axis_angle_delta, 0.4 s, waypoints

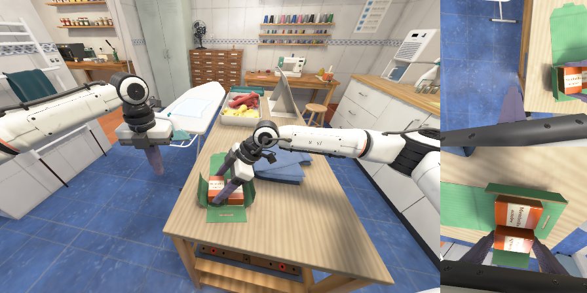R 470 -96 884, 12 48 -87, -97 25 0, 88. L 529 83 962, 0 0 -100, -24 -97 0, 0. Base. Camera 154 -22 1314, 77 -21 -61, -26 -97 0

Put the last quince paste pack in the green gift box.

right position: 0.0 0.0 -2.0; rotation: 0.05 -0.55 -0.83 0.1; gripper: 10.2
left position: 0.0 0.0 0.0; gripper: 4.0
